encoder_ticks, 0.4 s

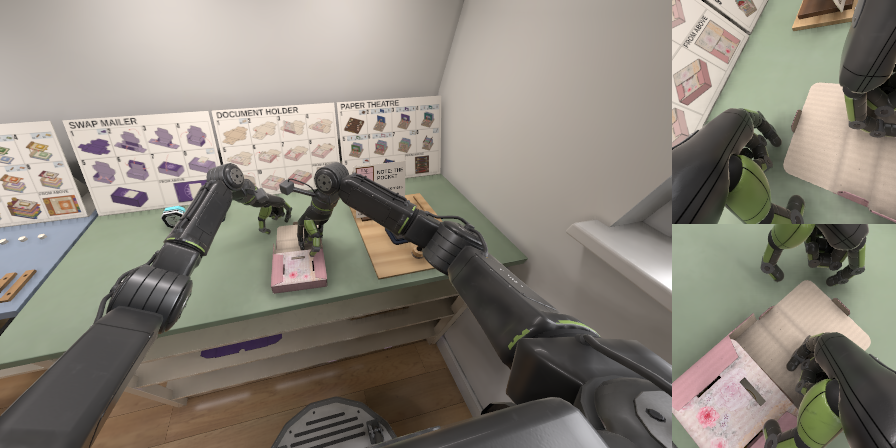R joints 65 17 -60 72 74 -88 38, 504 -21 826, -60 18 -78, 79 31 -53, 40, tips 15 9 115, 15 84 117, 6 44 74, -10 40 66, -21 39 59. L joints 64 4 -34 43 53 -77 -26, 635 57 814, -18 0 -98, -66 74 12, 40, tips 15 -9 115, 15 -84 116, 6 -44 74, -10 -40 66, -21 -39 60. Torso joints 343. Base. Head -12 44. Camera 102 -18 1315, 70 -15 -70, -21 -98 0
2791,2243,1361,2869,2886,1050,2481,40,15,9,115,15,84,117,6,44,74,-10,40,66,-21,39,59,2782,2098,1659,2541,2653,1169,1751,40,15,-9,115,15,-84,116,6,-44,74,-10,-40,66,-21,-39,60,343,0,0,2048,1910,2549

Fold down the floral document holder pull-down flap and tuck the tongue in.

2788,2239,1357,2858,2887,1047,2477,46,15,9,115,14,96,117,6,44,74,-10,40,66,-21,39,60,2774,2097,1659,2539,2650,1177,1752,39,16,-9,115,16,-84,116,6,-44,74,-10,-39,66,-22,-39,60,343,0,0,2048,1911,2549
